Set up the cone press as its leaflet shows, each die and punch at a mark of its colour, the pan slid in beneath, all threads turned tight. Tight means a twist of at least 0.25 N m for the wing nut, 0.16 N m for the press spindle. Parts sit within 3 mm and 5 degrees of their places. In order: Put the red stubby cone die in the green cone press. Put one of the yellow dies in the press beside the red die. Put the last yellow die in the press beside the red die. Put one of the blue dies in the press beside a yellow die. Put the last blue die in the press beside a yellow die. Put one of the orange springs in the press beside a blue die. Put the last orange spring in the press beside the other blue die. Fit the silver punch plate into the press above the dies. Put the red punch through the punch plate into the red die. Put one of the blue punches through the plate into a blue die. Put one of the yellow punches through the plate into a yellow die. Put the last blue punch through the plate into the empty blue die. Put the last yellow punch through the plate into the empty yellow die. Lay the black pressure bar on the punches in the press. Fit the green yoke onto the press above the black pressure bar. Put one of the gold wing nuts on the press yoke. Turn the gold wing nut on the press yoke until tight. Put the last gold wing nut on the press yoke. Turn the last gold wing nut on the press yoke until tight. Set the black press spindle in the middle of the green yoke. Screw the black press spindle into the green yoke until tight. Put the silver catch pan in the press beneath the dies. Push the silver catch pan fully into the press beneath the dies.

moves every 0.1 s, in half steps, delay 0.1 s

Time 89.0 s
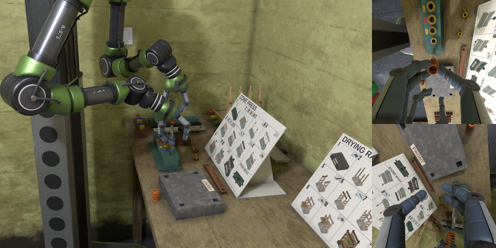C521 R500630545538591518408536513029t500476646i512523646m488523646e399574481 L495618579496600500600504507012t500515645i512486646m488486646e428588641

L495512504
L495514504497500498500
L498514503
L499514502
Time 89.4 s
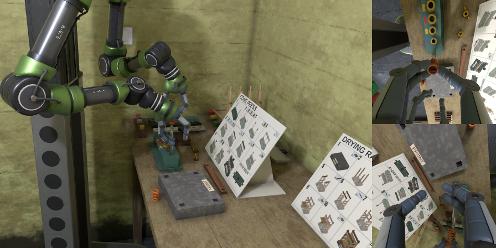C521 R500630545538591518408536513029t500476646i512523646m488523646e399574481 L494620579497600499600503507012t500515645i512486646m488486646e426588643

L499516502498500499500
L499516502
L499516502
L499516502
